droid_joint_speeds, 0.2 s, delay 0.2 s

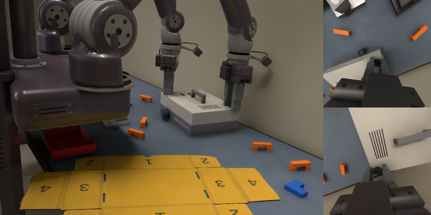R joints -11 36 19 86 0 39 -160, 493 -109 84, 0 0 -100, 17 99 0, 32. L joints -18 20 27 108 0 25 160, 385 86 86, 0 0 -100, 61 79 0, 19. Torso joints 576. Base. Camera -152 -794 360, 48 82 -31, 87 -49 6

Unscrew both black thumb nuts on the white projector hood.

[0.00, 0.00, 0.00, 0.00, 0.00, 0.01, 0.16, 0.66, 0.01, 0.01, -0.01, -0.01, 0.01, 0.01, -0.18, 0.66, 0.000, 0.000, 0.000, 0.00]
